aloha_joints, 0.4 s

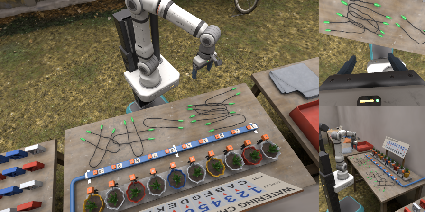R joints -23 -6 112 1 75 24, 387 145 274, -1 1 -100, -1 -100 -1, 89. Torso joints 407. Base. Camera 802 -364 969, -46 26 -85, 56 83 -5
[-0.410, -0.110, 1.948, 0.011, 1.314, 0.420, 0.81, 0.407, 0.000, 0.000, 0.000]

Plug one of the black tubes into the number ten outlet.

[-0.127, -0.168, 2.020, 0.036, 1.404, 0.258, 0.32, 0.407, 0.000, 0.000, 0.000]
